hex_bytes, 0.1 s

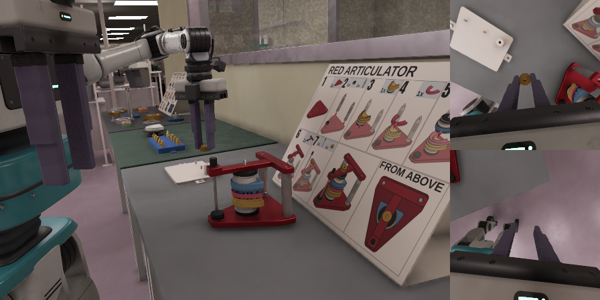R -177 99 355, 0 100 0, -13 0 -99, 43. L -66 206 858, 0 100 1, 87 1 -49, 26. Base. Camera 1238, -2 25 97, 100 7 0

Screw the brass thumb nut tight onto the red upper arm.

800800800800800800AA675D8D6796800806735DB6800800800
